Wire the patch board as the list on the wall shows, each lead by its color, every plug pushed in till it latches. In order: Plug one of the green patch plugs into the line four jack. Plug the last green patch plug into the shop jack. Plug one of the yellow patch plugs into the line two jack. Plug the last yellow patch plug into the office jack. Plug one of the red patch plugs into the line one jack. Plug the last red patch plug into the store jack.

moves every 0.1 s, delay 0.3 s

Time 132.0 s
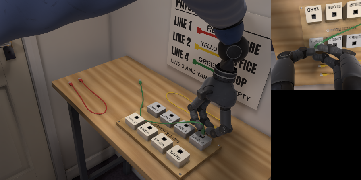C534 R556635398485598488449503586000t500487660i515514660m485501656e508503327

hold
R499499498501500499500
hold
Rt500515489
hold
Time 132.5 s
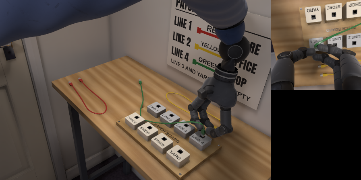C534 R556635398485598489451502587000t500487660i515514660m485501656e508503326

hold
hold
hold
R499497499
R499496500498500500500
R499496500496499500500
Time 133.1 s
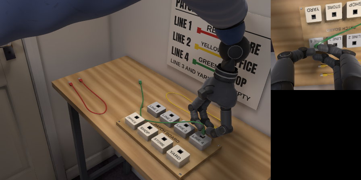C534 R556635398485598489451502587000t500488660i515514660m485501656e508503326

R499498500494498501500
R499498500493498502500
R499499500492498502500
R499499500492498502500
R498499500492498502500
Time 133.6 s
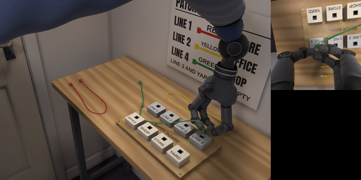C534 R556634398484597481449509586000t500488660i515514661m485501656e509503335

R498498500493498501500
R499498500495498501500e497498534
R499498500497499501500
hold
hold
